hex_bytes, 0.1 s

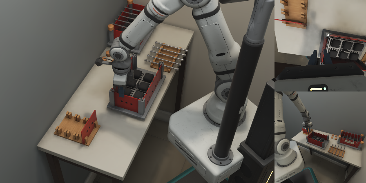R -58 1122 1036, 0 100 0, 14 0 99, 22. Base. Camera 1271, 0 73 68, 100 0 0

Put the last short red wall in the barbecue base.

85A7B97FB80281971FCD6800800800
